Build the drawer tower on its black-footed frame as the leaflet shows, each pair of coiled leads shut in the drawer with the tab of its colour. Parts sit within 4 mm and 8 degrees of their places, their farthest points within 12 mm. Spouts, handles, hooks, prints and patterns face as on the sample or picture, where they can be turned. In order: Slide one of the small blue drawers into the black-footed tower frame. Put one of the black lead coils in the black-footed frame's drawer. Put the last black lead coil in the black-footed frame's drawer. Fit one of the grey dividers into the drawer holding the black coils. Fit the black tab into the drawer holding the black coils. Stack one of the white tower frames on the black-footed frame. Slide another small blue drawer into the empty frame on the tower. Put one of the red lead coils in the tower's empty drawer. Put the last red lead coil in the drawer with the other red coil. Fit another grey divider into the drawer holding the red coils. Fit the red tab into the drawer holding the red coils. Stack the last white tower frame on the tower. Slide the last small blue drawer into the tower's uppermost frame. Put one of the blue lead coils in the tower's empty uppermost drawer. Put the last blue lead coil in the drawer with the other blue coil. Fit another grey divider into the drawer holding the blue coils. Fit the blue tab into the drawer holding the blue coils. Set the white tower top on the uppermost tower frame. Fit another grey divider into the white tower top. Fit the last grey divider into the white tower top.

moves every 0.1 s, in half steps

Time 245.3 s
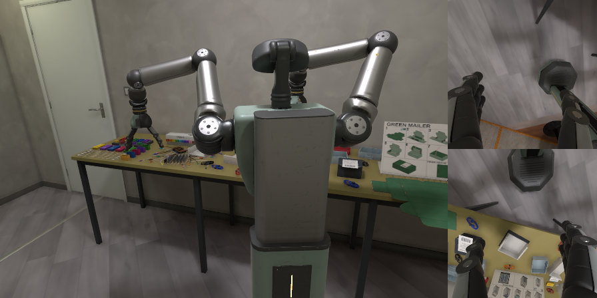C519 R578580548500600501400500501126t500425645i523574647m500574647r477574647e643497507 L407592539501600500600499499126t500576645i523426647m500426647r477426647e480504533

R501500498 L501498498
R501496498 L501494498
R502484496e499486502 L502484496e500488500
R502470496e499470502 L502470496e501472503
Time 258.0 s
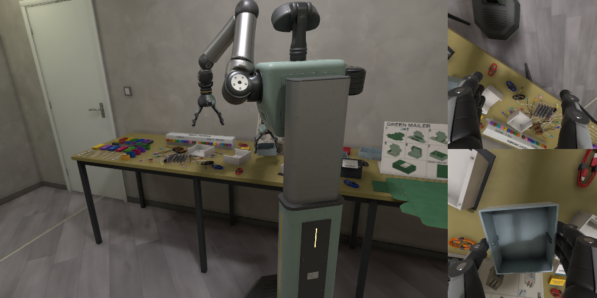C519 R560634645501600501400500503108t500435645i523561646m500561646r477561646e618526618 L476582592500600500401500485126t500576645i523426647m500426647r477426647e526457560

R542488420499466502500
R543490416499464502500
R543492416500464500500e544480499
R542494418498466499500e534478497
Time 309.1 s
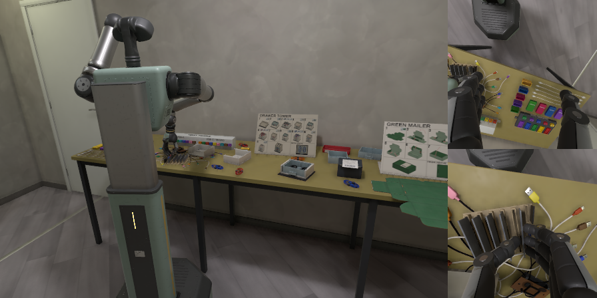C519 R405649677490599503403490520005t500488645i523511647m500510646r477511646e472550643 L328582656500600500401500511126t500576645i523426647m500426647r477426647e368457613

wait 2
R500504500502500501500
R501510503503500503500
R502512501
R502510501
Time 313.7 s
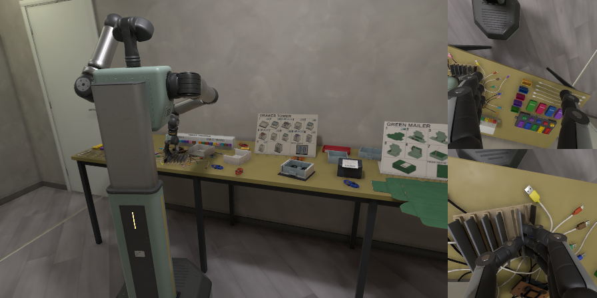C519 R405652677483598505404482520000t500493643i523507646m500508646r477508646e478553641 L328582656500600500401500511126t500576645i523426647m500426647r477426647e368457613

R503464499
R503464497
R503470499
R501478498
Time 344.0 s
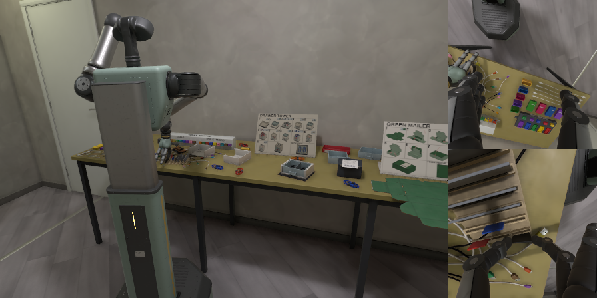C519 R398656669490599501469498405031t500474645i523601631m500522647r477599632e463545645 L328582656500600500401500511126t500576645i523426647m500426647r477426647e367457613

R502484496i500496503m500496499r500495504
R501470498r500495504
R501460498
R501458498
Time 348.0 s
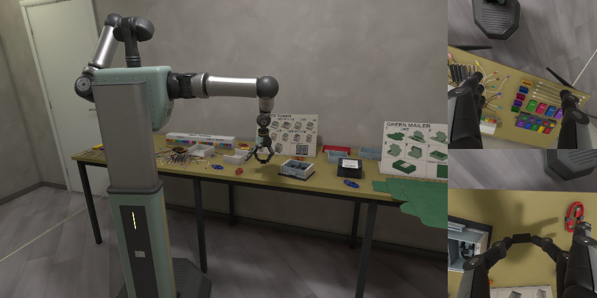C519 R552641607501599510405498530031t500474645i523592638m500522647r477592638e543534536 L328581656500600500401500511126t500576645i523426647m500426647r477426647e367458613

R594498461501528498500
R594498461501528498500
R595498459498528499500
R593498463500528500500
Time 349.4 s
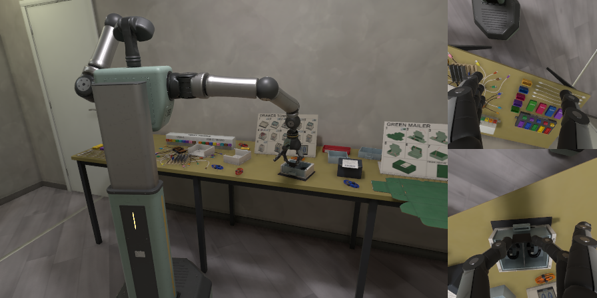C519 R587641593504599510421497561031t500474645i523592638m500522647r477592638e542535535 L328581656500600500401500511126t500576645i523426647m500426647r477426647e367458613

R496498498
hold
R496498498
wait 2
R498502499
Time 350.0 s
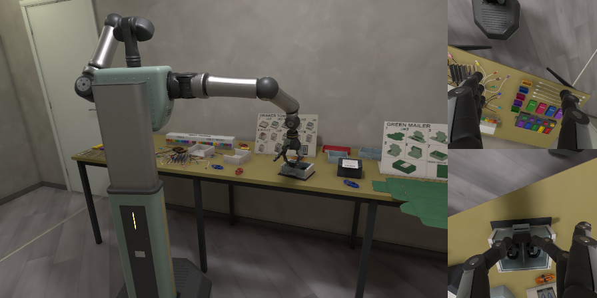C519 R587642593504599510421497561031t500474645i523592638m500522647r477592638e542535535 L328581656500600500401500511126t500576645i523426647m500426647r477426647e367458613

R500510500
R501516503
R503516503
R501518503
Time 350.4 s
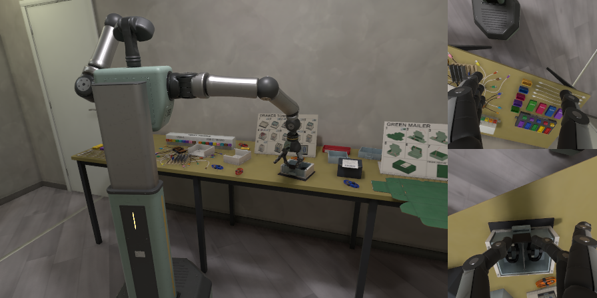C519 R588645594504599510421497561031t500474645i523592638m500522647r477592638e543535538 L328581656500600500401500511126t500576645i523426647m500426647r477426647e367458613

R503518503502502501500
R502516501
R499510502
R499504502
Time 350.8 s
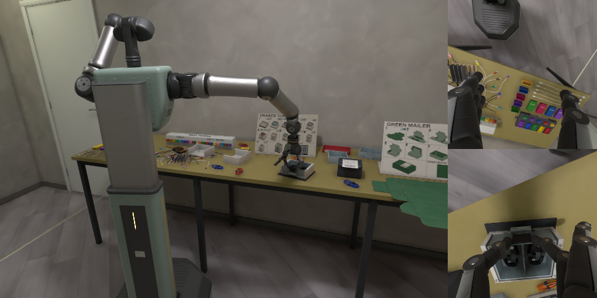C519 R588649595504599510421497561031t500474645i523592638m500522647r477592638e544535541 L328581656500600500401500511126t500576645i523426647m500426647r477426647e367458613

hold
R497498497
hold
hold
hold
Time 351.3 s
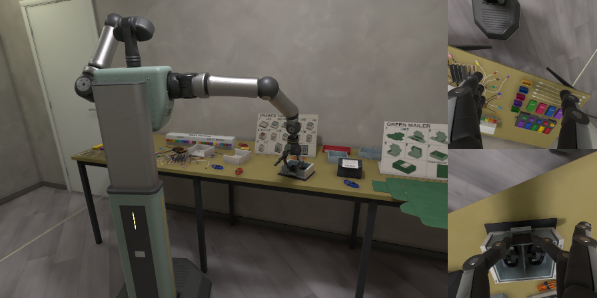C519 R588649595504599510421497561031t500474645i523592638m500522647r477592638e544535541 L328581656500600500401500511126t500576645i523426647m500426647r477426647e367458613

R497500497501500498500
R497504497
R497506497
R497504497e505492513
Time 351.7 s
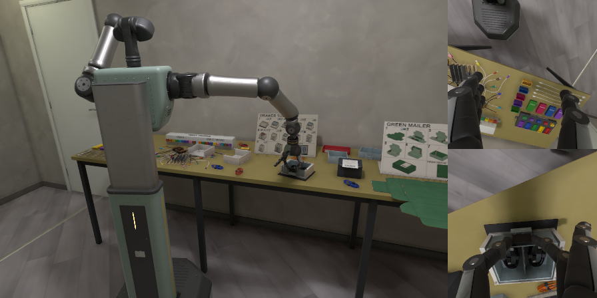C519 R588650595504599511421497561031t500474645i523592638m500522647r477592638e544535541 L328581656500600500401500511126t500576645i523426647m500426647r477426647e367458613

R499502497
hold
hold
hold
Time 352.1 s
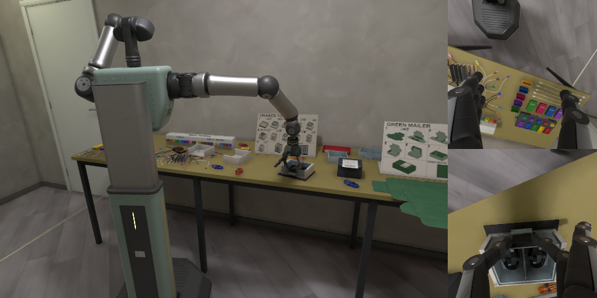C519 R588651595504599511421497561031t500474645i523592638m500522647r477592638e544534542 L328581656500600500401500511126t500576645i523426647m500426647r477426647e367457613

hold
R496500498
R496504498
R498506499
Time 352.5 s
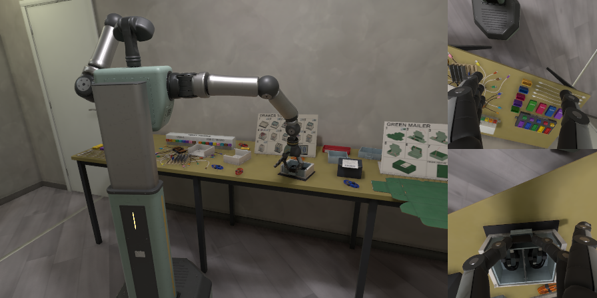C519 R588652595504599511421497561031t500474645i523592638m500522647r477592638e544534543 L328581656500600500401500511126t500576645i523426647m500426647r477426647e367457613

R499506497
hold
hold
hold
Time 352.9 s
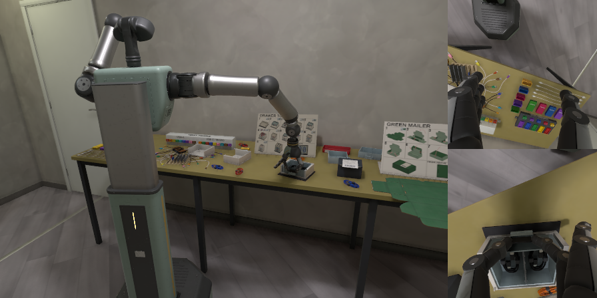C519 R588653595504599510421497561031t500474645i523592638m500522647r477592638e544534543 L328581656500600500401500511126t500576645i523426647m500426647r477426647e367457613

R498498499
hold
hold
hold
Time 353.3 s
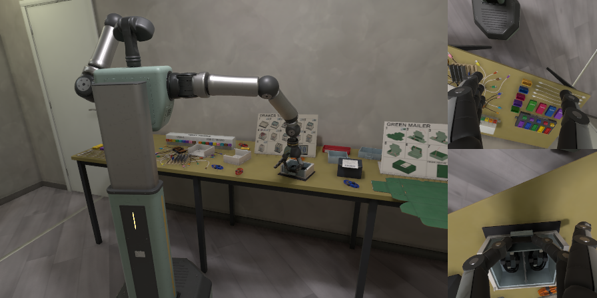C519 R588653595504599511421497561031t500474645i523592638m500522647r477592638e544534543 L328581656500600500401500511126t500576645i523426647m500426647r477426647e367457613

Rt500502500i500502499m500498500
Rt500501500i500501500m500499500
Rt500499500m500501500
Rt500499500
Rt500498500m500501500
Rt500498500m500502500
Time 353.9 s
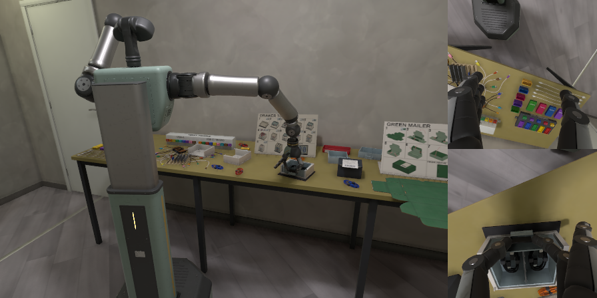C519 R588653595504599511421497561034t500473645i523592638m500524647r477592638e544534543 L328581656500600500401500511126t500576645i523426647m500426647r477426647e367457613

Rt500495500m500505500r500501500
Rt500495500i500506495m500507500r500505496
Rt500497500i500505496r500507494
Rt500498500r500505496
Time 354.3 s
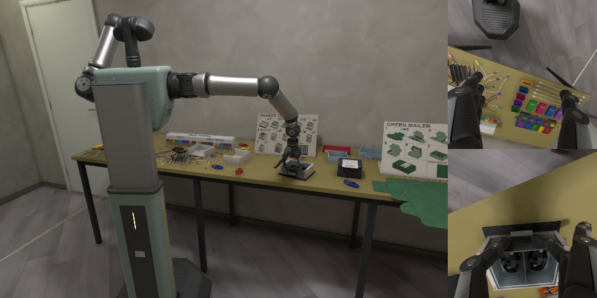C519 R588653595504599511421497561044t500468645i523593637m500530647r477594637e544534543 L328581656500600500401500511126t500576645i523426647m500426647r477426647e367457613

Ri500504497
Ri500504497
R496492498i500509492r500504497
R496482498i500507494r500504497
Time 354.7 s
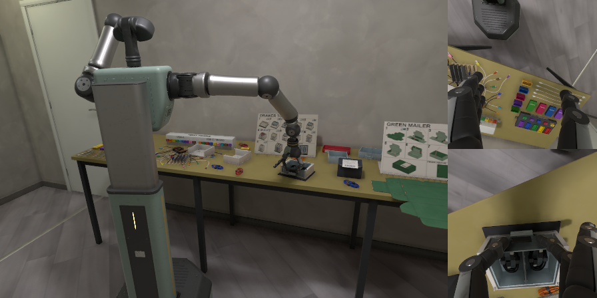C519 R588652595505599511421497561046t500468645i523597634m500531647r477598633e544534543 L328581656500600500401500511126t500576645i523426647m500426647r477426647e367457613

R497470497i500504497r500504496
R498458495i500504496r500503497
R496456494r500504497
R495466496i500502498
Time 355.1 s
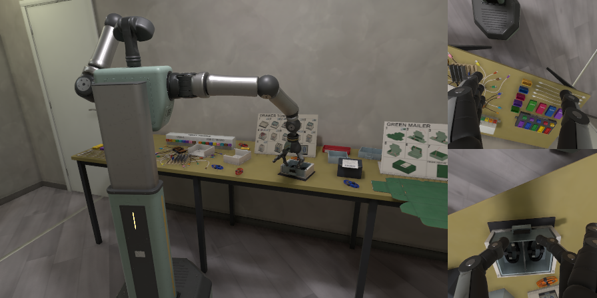C519 R588645594505599511421497561046t500468645i523601630m500531647r477600632e543533538 L328581656500600500401500511126t500576645i523426647m500426647r477426647e367457613

R495478496r500503497
hold
R498496499
hold
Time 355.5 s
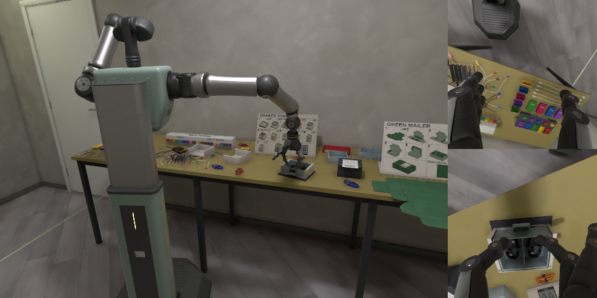C519 R588642594505599511421497561046t500468645i523603629m500531647r477603629e543532537 L328581656500600500401500511126t500576645i523426647m500426647r477426647e367458613

hold
hold
R499510497507500494500
R499522497513500488500
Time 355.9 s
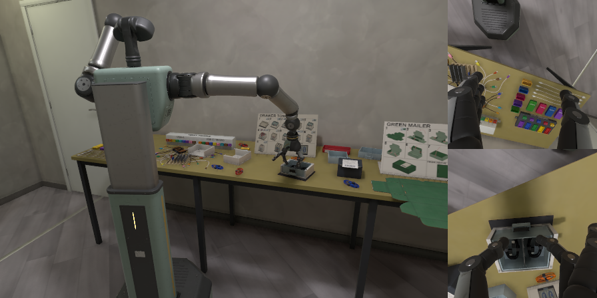C519 R588644594507599514421497561046t500468645i523603629m500531647r477603629e543533536 L328581656500600500401500511126t500576645i523426647m500426647r477426647e367457613

R499524497515500489500
R498518499512500492500
R498514499507500494500
R498514499504500495500
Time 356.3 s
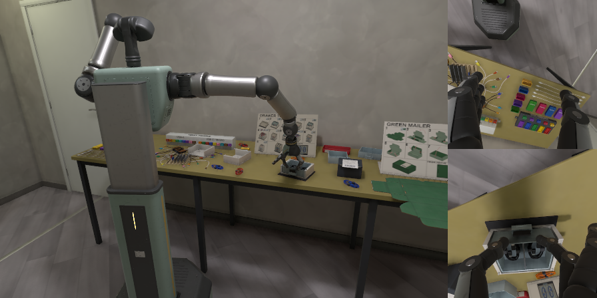C519 R588649594513597520421498561046t500468645i523603629m500531647r477603629e541533532 L328581656500600500401500511126t500576645i523426647m500426647r477426647e367457613

R498512499
R497512497
R499512497
R499510497
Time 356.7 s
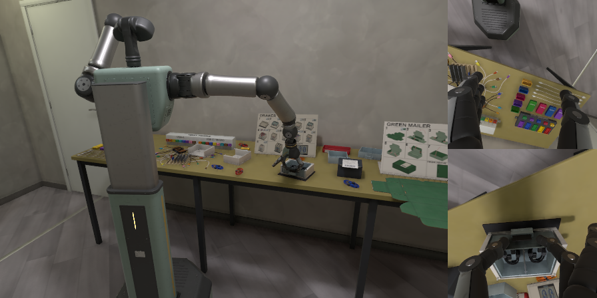C519 R588652594513597521421498561046t500468645i523603629m500531647r477603629e542533533 L328581656500600500401500511126t500576645i523426647m500426647r477426647e367458613

R498506499
hold
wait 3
Rt500503500m500496500
Rt500507500m500492500
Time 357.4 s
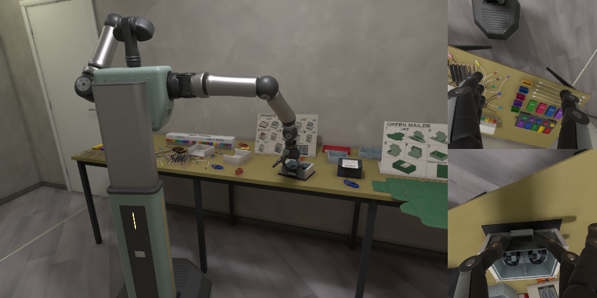C519 R588653594513597521421498561045t500468645i523603629m500531647r477603629e542533534 L328581656500600500401500511126t500576645i523426647m500426647r477426647e367457613

Rt500510500m500494500
Rt500505500m500494500
Rt500505500m500495500
Rt500502499i500499501m500494498r500498501
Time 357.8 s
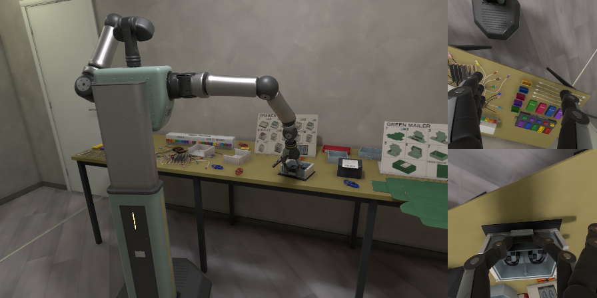C519 R588653594513597521421498561032t500475645i523603629m500524647r477603629e542533534 L328581656500600500401500511126t500576645i523426647m500426647r477426647e367457613

Rt500503499i500495505r500495504
Rt500504499i500494505m500493498r500495504
Ri500494505m500494499
Ri500496503r500496503
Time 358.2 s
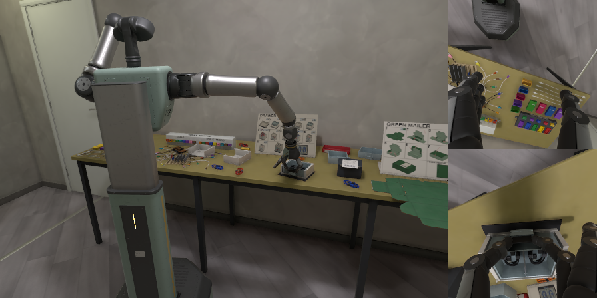C519 R588653594513597521421498561031t500475645i523597634m500523647r477598633e542533534 L328581656500600500401500511126t500576645i523426647m500426647r477426647e367457613

Ri500496503r500496503
hold
R498496499i500496502r500497503
R500496500
